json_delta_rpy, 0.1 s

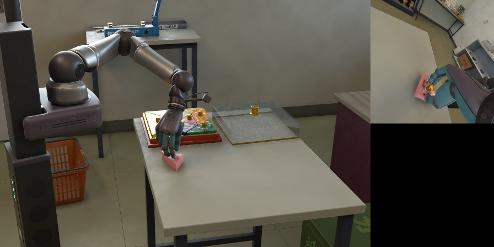R 341 -208 50, 0 0 -100, -78 -62 0, 31, tips 15 24 124, 24 70 125, 6 70 125, -10 40 66, -21 39 60. Base. Camera -332 -1574 792, 43 82 -39, 88 -47 0

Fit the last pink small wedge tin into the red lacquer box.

{"arm": {"grip": 0.27, "thumb": {"thumb_x": 1.2, "thumb_y": 7.2, "thumb_z": -0.3}, "index": {"index_x": -1.8, "index_y": -2.6, "index_z": 0.0}, "middle": {"middle_x": -2.2, "middle_y": -3.2, "middle_z": 0.0}}}
